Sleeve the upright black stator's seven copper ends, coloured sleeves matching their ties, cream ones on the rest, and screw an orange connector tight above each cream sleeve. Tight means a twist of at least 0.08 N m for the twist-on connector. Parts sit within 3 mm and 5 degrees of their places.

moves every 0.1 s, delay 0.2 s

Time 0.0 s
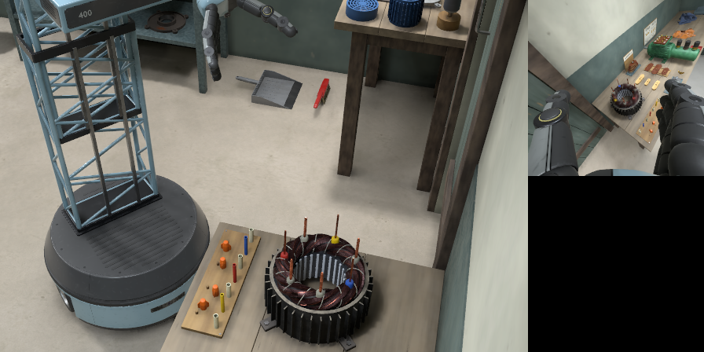C543 R495694562547546424412529464152t500408676i530590678m500590678r470590678e422563657

hold
Ri500503499r500503499
Ri500513494r500513494
Ri500520490r500520490
Ri500528482r500528482
Ri500522485r500522485
Ri500515489r500515489
Ri500508494r500508494
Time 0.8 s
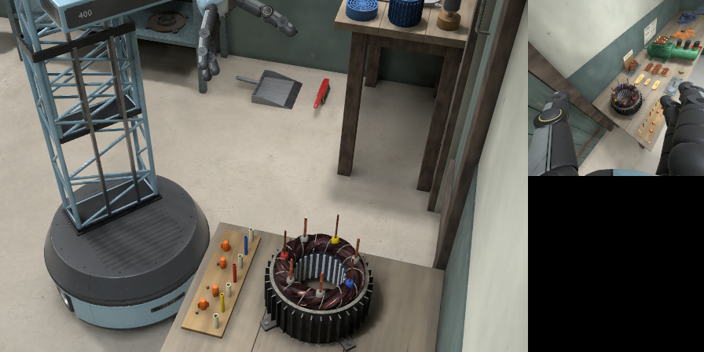C543 R495694562546546424412529464152t500407676i530617663m500590678r470617663e422563657

hold
hold
R499501499499499502500t500504500m500497500
R498504499498497505500t500507500m500493500
R497508498497495509500t500510500m500490500
R495511497495494512500t500511500m500489500
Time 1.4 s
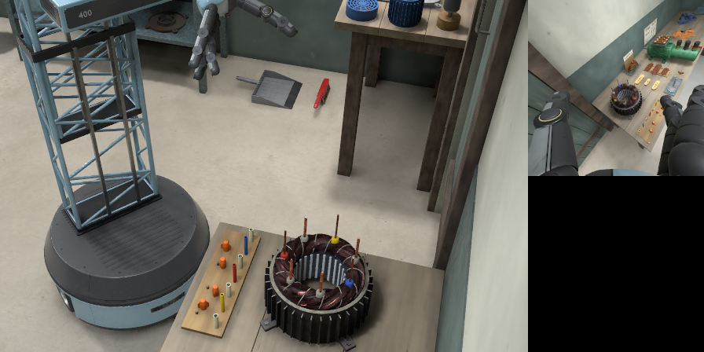C543 R495695562546546424411527462152t500409676i530624658m500588678r470624658e422563657

R494514496493492516500t500510499m500489499
R493517496492490519500t500508499m500489499
R492519495492488521500t500507499m500490499
R491520495492488521500t500506500m500490500
R490520495493488521500t500507500m500489500
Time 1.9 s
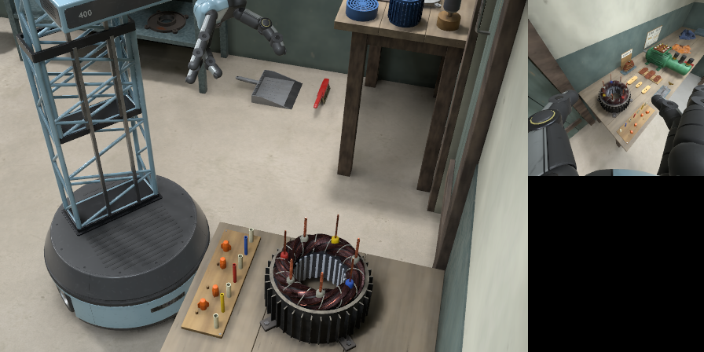C543 R492702560544550426415498448124t500424676i530624658m500571678r470624658e429566656

R490520496493487521500t500508500m500488500
R490520497493487521500t500508500m500488500e519509500
R489521497493487521500t500509500m500488500e521510501
R490520498493486520500t500509500m500488500e520510499
R489521497494486520500t500509500m500488500
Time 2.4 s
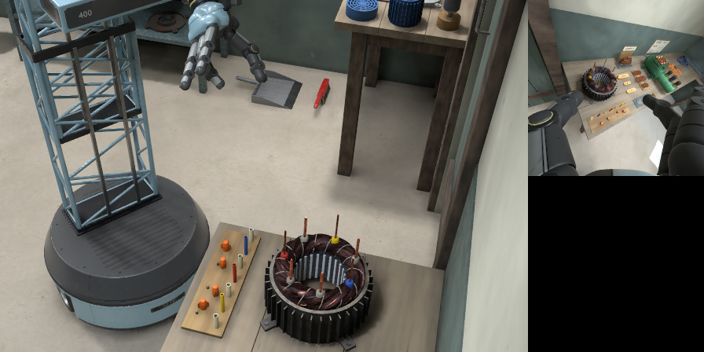C543 R487713558541556429437461433098t500433676i530624658m500555678r470624658e439570655

R488521497494486520500t500509500m500488500
R488521498494485520500t500509500m500488500
R488521499495485520500t500509500m500488500
R488521499495484520500t500510500m500488500
R488521499495484519500t500511500m500488500
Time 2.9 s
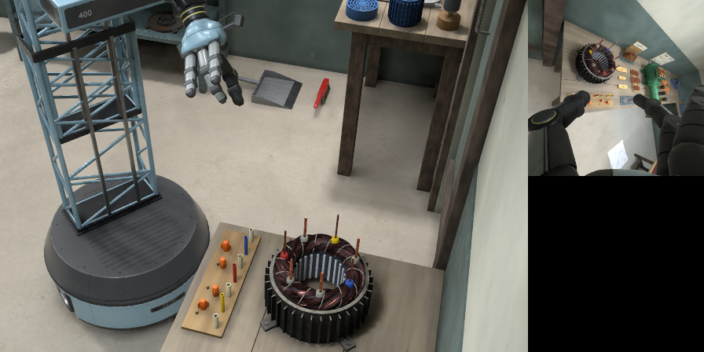C543 R481724557538563432477436427069t500445676i530624658m500537678r470624658e449576653

R487521500495484519500t500512500m500490500
R487521501495483519500t500512500m500496500e521515499
R487521501496483518500t500512500m500497500e521516499
R487521502496482518500t500512500
R487521502496482518500t500513500
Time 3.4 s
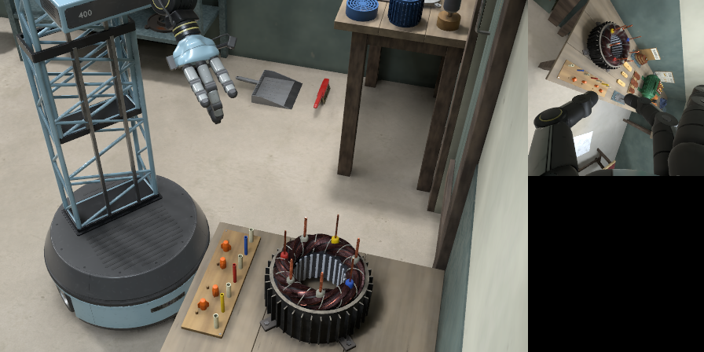C543 R474735557535570438523429433041t500460676i530624658m500524678r470624658e459584651

R486521503496482517500t500503499m500496499
R486520503497482517500t500509497i500498502m500484495r500498502
R486521504497481517500t500502500i500501499m500500501r500501499
R486520504497480516500t500504500m500504501
R486520505497480516500t500499501m500507502e521522496
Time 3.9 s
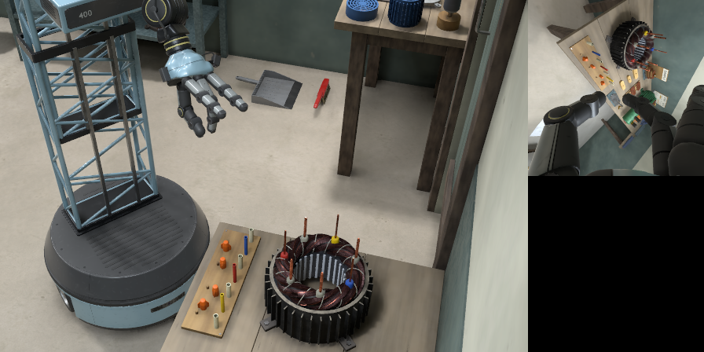C543 R466747559531577445567441456018t500473675i530623659m500514675r470623659e469593649

R487520505498480515500t500502501i500502498m500504501e521523497
R487520506498479515500r500502498
R486520507498479514500
R486519508498479514500t500501500
R486519508498478513500
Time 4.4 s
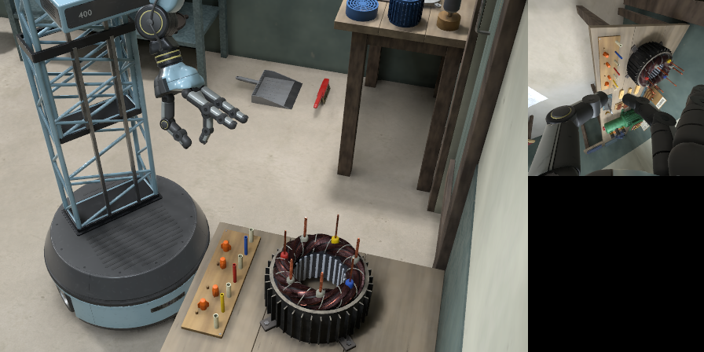C543 R460757562529583452590460486024t500474676i530623659m500522678r470623658e480606647

R487519509499478512500e520530498
R487519509499478512500e519531499
R487518509498477512500e518531499
R488518510498476511500e517532499
R488517511499477510500e516532499
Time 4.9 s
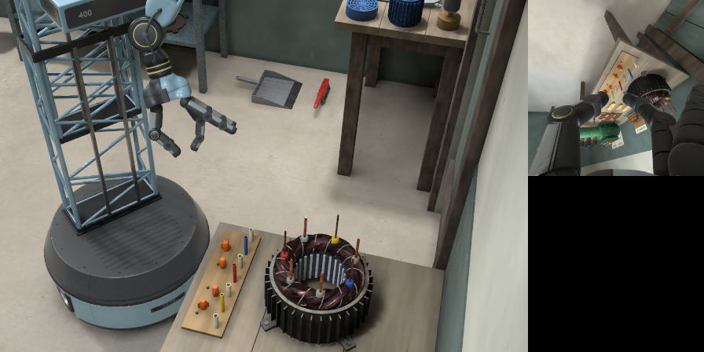C543 R452768567527588461594484530024t500475676i530623659m500522678r470623659e491622647

R489516511499478508500e515531499
R490513510499480507500e512528499
R492511508499483506500e509524500
R494507506500488504500e507517500
R496505504500492503500e504512500
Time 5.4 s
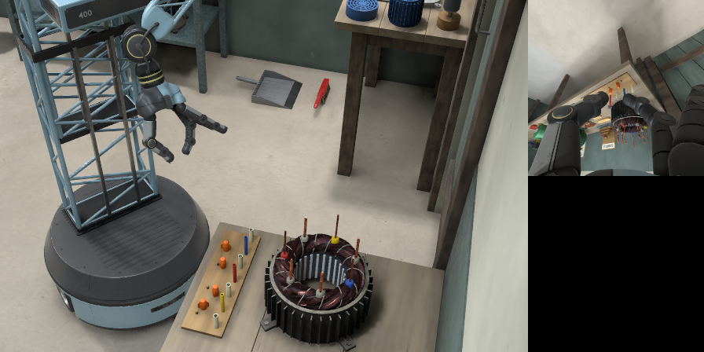C543 R447775572527591469579497561024t500475676i530623659m500522678r470623659e498637647

R498503502500495501500
R499502501
R500500500500500500500
R500500500
hold
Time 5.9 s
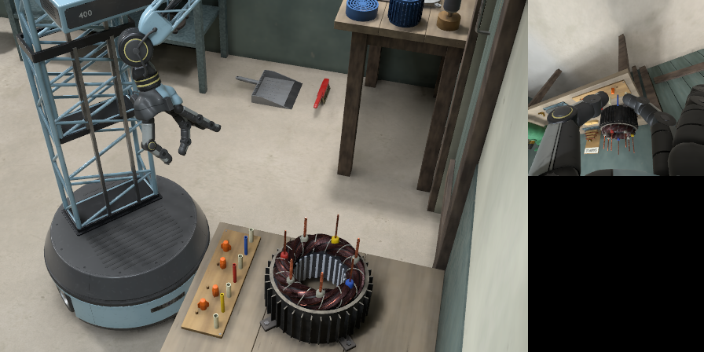C543 R446777574527592472571500570024t500475676i530623659m500522678r470623659e499640646

B504500501
B515500503
B530500505
B544500508
B554501510
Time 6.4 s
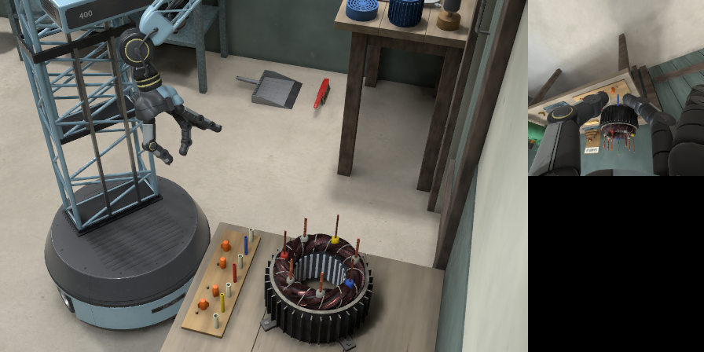C543 R450777570528592472571500570024t500475676i530623659m500522678r470623659e503640642

B560501512
B561501511
B558500509
B551500508
B541500508
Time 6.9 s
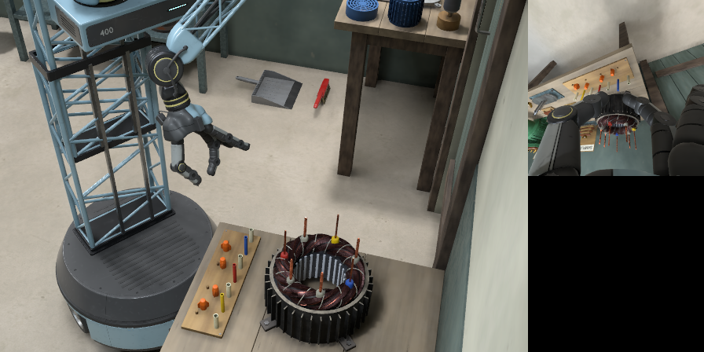C543 R472778548528592473569500573024t500475676i530623659m500522678r470623659e522640623

B527500507
B512500503
hold
hold
hold
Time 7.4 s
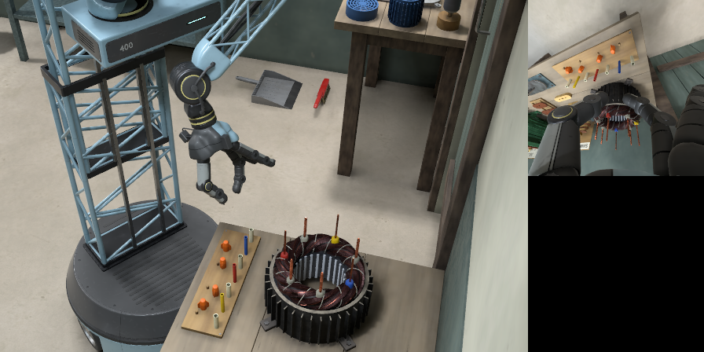C543 R482778539529592474567500574024t500475676i530623659m500522678r470623659e530640616

hold
R502507500500502499500t500501500i500502498m500499500r500502498
R505516500500503498500t500504499i500501499m500494498r500501499
R509526498500505497500t500502500i500502498m500498500r500502498
R511532497500506497500t500503499m500496499e508531496
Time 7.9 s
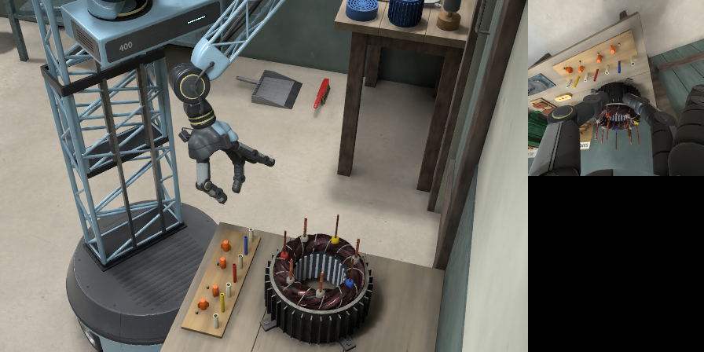C543 R482780540529592473569499572022t500476676i530622659m500521678r470622659e531643615

R511536497499507496500t500506498i500499500m500492497r500499500
R510536497499507496500t500501500i500504496m500501500r500504496
R508532496499506497500m500503501
R505527496500504498500t500498501i500505496r500505496
R503521497i500505496r500505496
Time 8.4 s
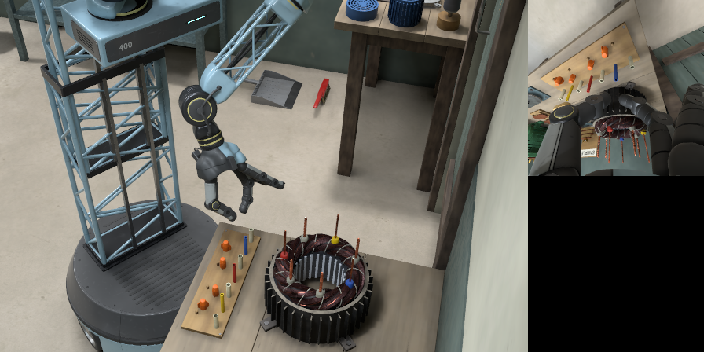C543 R487797538531590469576496564013t500480675i530619662m500516676r470619662e534659612

R502516498i500505496r500504496e503518500
R501509498i500502498r500502498e502511501
R501504499r500502498
Rr500504497
R500500500
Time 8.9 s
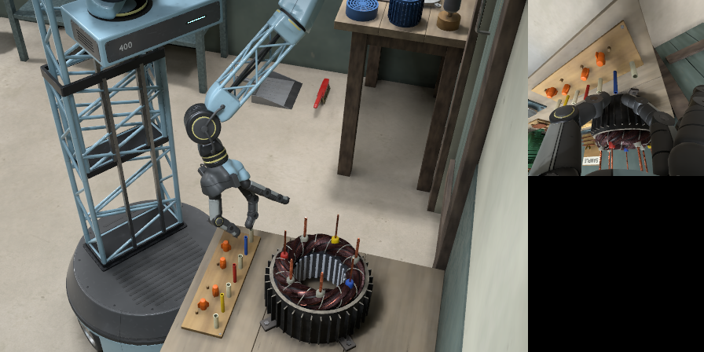C543 R489805537532589468578495562018t500479676i530624657m500520678r470622659e535666611

Rr500502498
hold
R500501500
R501505499
R502511498499500500500
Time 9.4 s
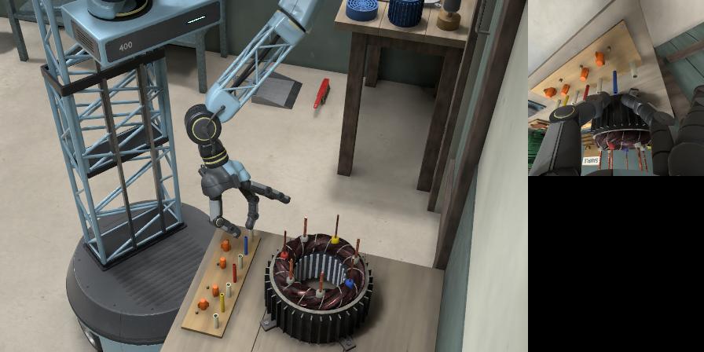C543 R489806537532589468578495562018t500479676i530624657m500520678r470625657e535666611

R503515497
R503517497t500501500m500499500
R502513497500500499500t500504500m500496500
R501508498
R500503499t500504500m500496500
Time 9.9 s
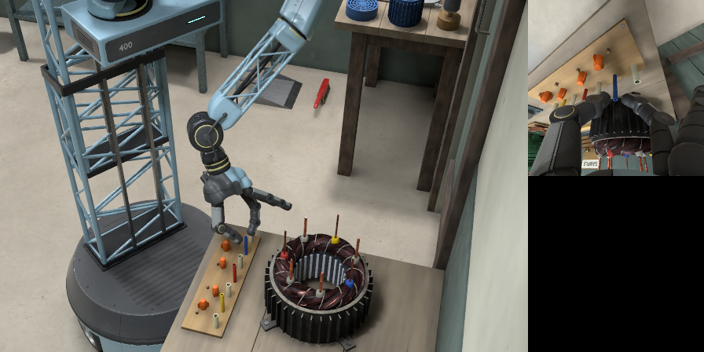C543 R490813535532589467578495562016t500479676i530625657m500519678r470625657e536673610

R500501500t500504500m500496500
Rt500504500m500496500
Rt500504500m500496500
Rt500501500m500499500
Rt500502499i500499501m500496498r500498501
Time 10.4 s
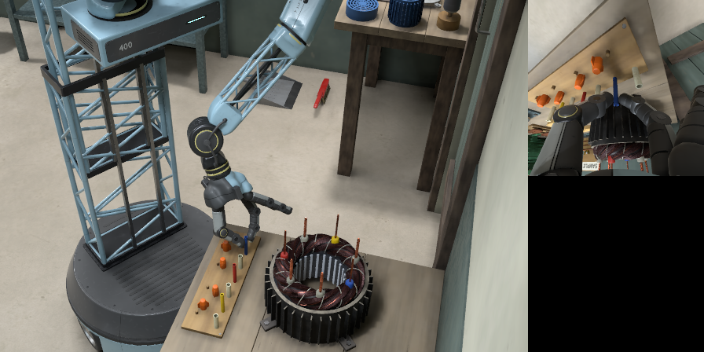C543 R490814535532589467578495562006t500484676i530625657m500514678r470625657e536674609

Rt500504498i500494505m500491496r500494506
Rt500506497i500493506m500490495r500493506
Ri500493506m500490496r500492506
Rt500506498i500492506r500492506
Ri500492506r500492506
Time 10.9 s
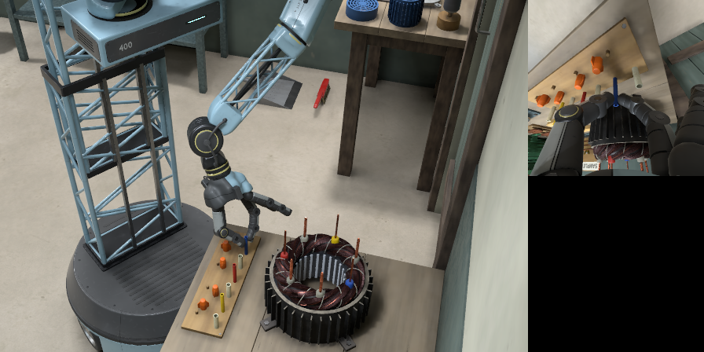C543 R490814535532589467578495562004t500485675i530619662m500512677r470618662e536674609

Ri500492506r500492505
Ri500492505r500492505
R500499500i500492505r500492505
R500492500r500492505
R500483500i500494503r500492505
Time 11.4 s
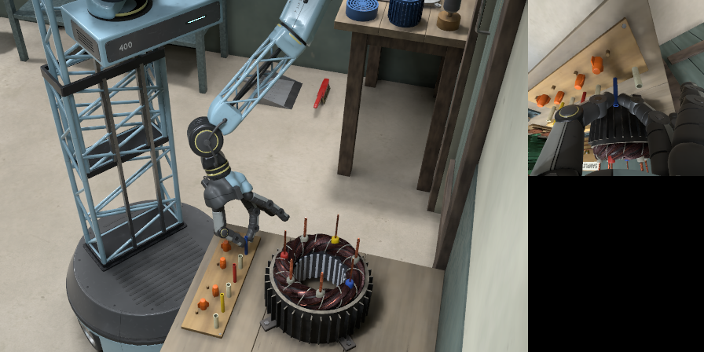C543 R490814535532589467578495562004t500485675i530608670m500512677r470607670e535673609

R500473500i500495503r500493504e499475506
R499465500e497468507
R500457499i500496502e494458506
R501451498t500507497i500498501m500490496e491449507
R503448497r500499500e488444510
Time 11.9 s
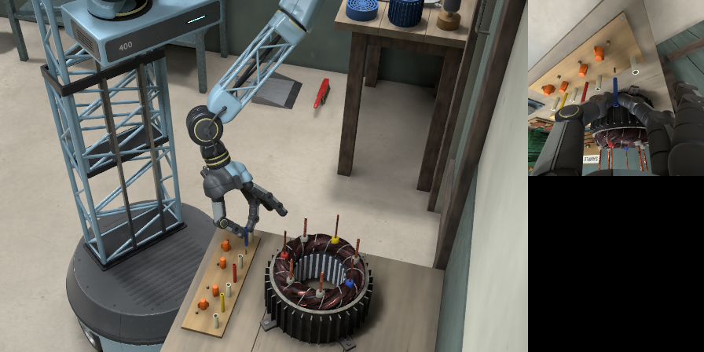C543 R490801535532589467578495563004t500485675i530601674m500512677r470598675e534659612

R505449496i500498500
R508450493500499500500r500499500
R511450489r500498501
R514452486i500498501e475445510
R519455483500500501500e474450510
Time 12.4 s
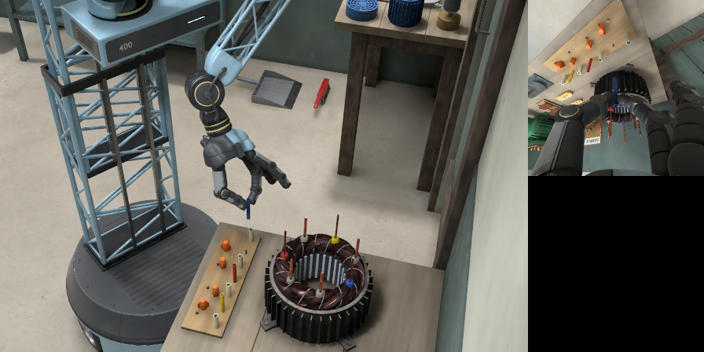C543 R493774533533589468577495563003t500486675i530596675m500512677r470596676e525628616

R525461479e475458507
R530467474e478466501
R533475470e484478496
R536481467e490489492
R538489467e497499489
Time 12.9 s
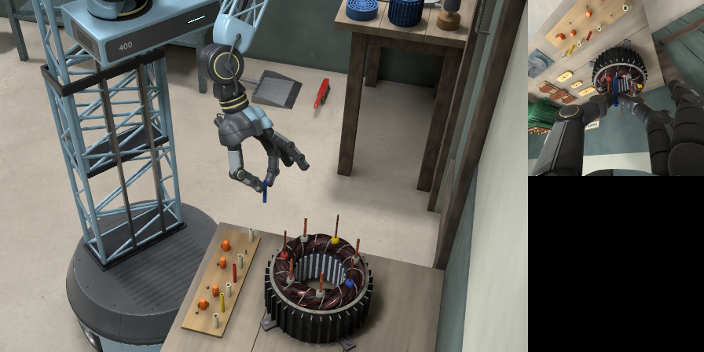C543 R507752520532589468577495563003t500486675i530595676m500512677r470595677e513608618

R539494467e502506486
R539498466500499500500e506512485
R539500466e508516484
R539501466e509518483
R538501468e509519484
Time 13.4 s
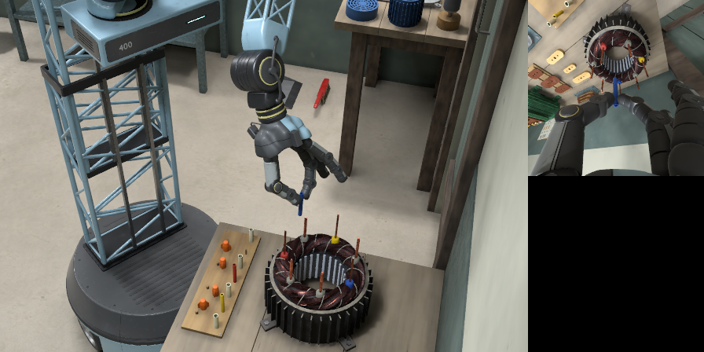C543 R526749504532589469577495564003t500486675i530595676m500512677r470595677e514611611

R533503471e509519485
R529504475e508519486
R524505479e507517488
R520507483e506516489
R513509489e505513492
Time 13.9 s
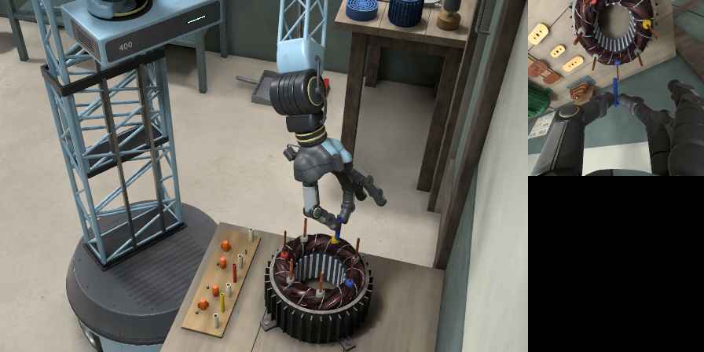C543 R545751488532590469577495564003t500486675i530595676m500512677r470595677e519621603

R505510495
R501507499
R500504500
hold
hold
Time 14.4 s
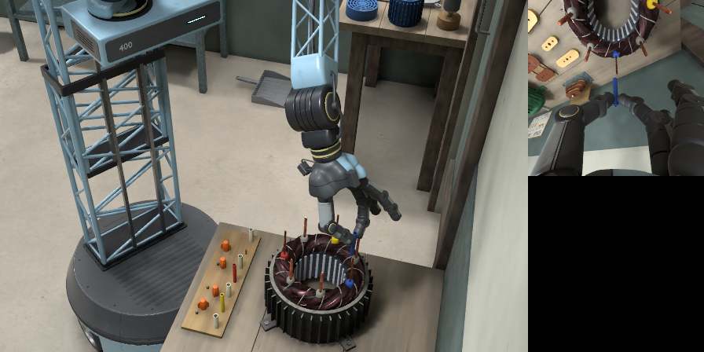C543 R548755485532589468577495564003t500486675i530595676m500512677r470595677e520626601

hold
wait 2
R500501500
R501503501500499499500
R501505501501499499500
R501505501501500499500
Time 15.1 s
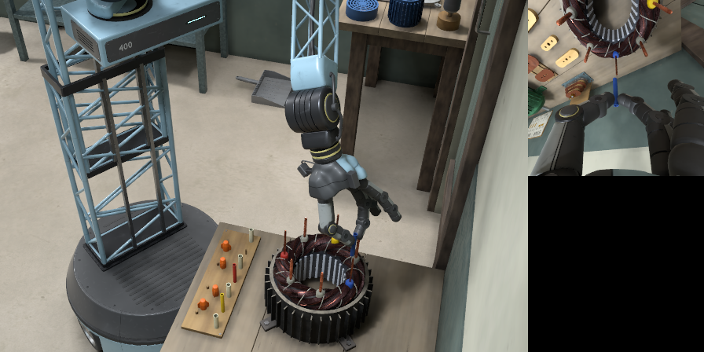C543 R548756485533589468576495564003t500486675i530595676m500512677r470595677e520626600

R501505500
R501505500
R500505500
R499505500
R499504500
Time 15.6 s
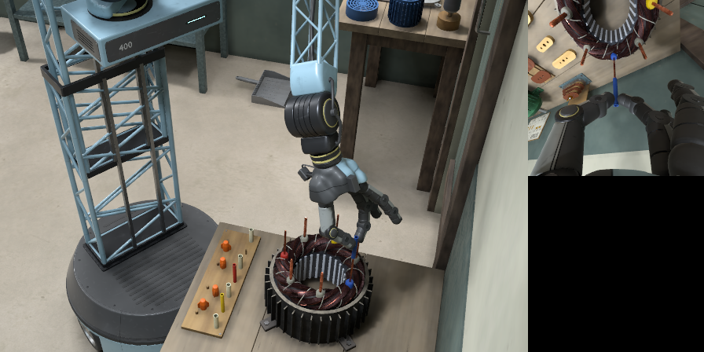C543 R549759485534589469576493564003t500486675i530595676m500512677r470595677e521628599

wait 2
R500500500
hold
R500503500
R500507500
R500513500
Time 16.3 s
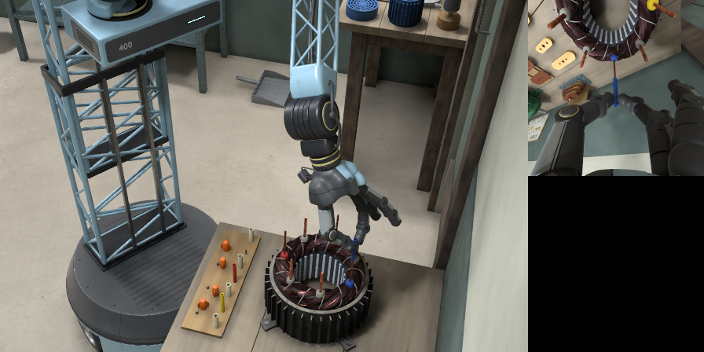C543 R549760485534589469576493564003t500486675i530595676m500512677r470595677e521628598

R500519500
R500523500
R500523500e506517495
R500522500e506517496
R500520500e505515496
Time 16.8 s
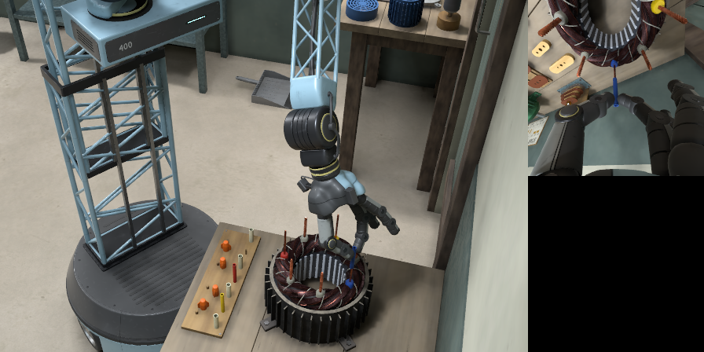C543 R549769485534589469576493564003t500486675i530595676m500512677r470595677e523635596

R500516500
R499511500
R500506500t500504498m500495498
R499503500t500501500m500499500
R499502500t500499500m500501500
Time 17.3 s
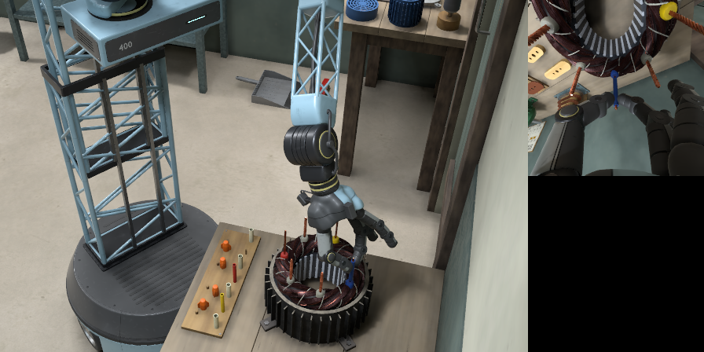C543 R549777485534589469576493564003t500486675i530595676m500512677r470595677e525640594

Rt500499500
R500500500t500499500m500500499
Rt500498500m500501500
Rt500495500m500504500
Rm500504500
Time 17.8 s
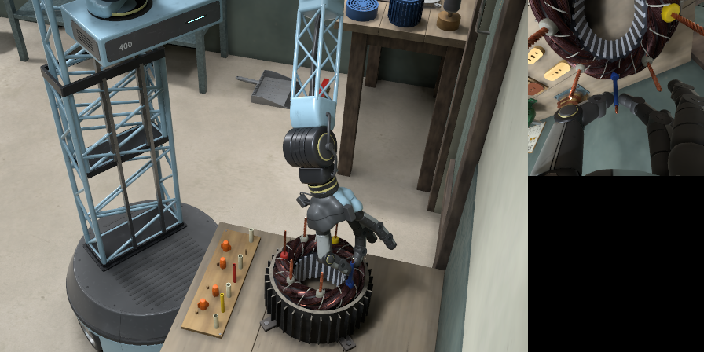C543 R549778485534589469576493564007t500484675i530595676m500514677r470595677e525641594

Ri500509496r500509496
Ri500517491m500502500r500517491
R500494500t500498500i500520488m500502500r500521487
R499485500i500519486r500518487
R497475500500499500500i500513490r500514489
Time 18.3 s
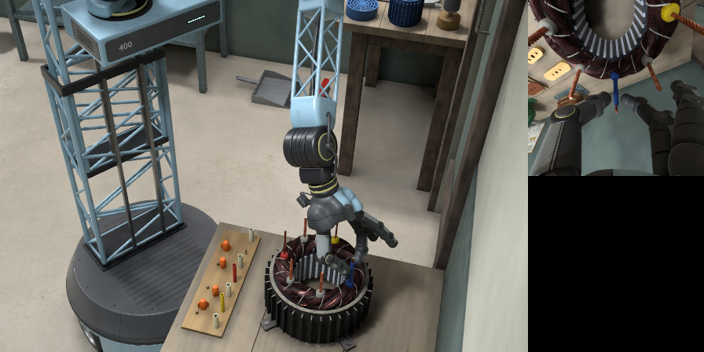C543 R549777485534589469576493564016t500479675i530609669m500518677r470609669e525640594

R494469501i500510492r500510492
R480472502501497500500e490476503
R463478504501495500500e489478498
R450487504501494501500i500502499r500501499
R447492504500494501500
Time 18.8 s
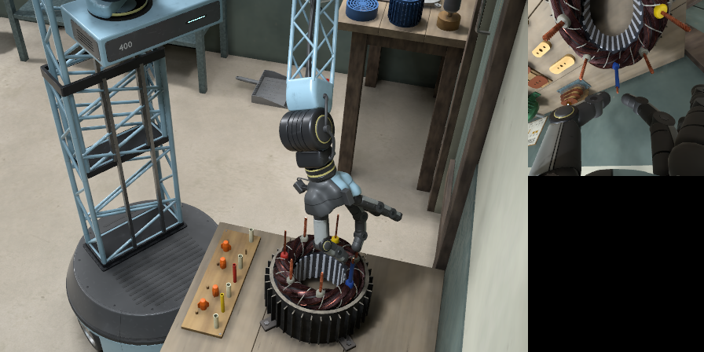C543 R541764486535589471573493568018t500478676i530623658m500520677r470624657e520629596

R447496504500494501500
R447498505501495501500
R447500505501495501500i500502498e490495483
R447501505501494501500e491498482
R448504505501494501500e490501479
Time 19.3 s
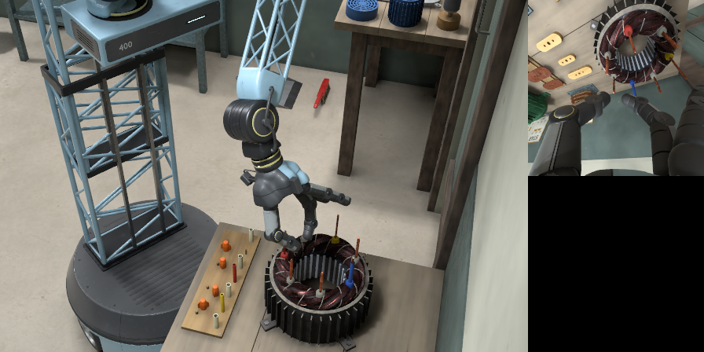C543 R516762489537589474567494574018t500478676i530623659m500520677r470624657e514622588

R449508505501495501500e490504475
R450515504501495501500e492511472
R452522503500494501500e493518468
R459531503500494501500e494526466
R465538502501495501500e496533466
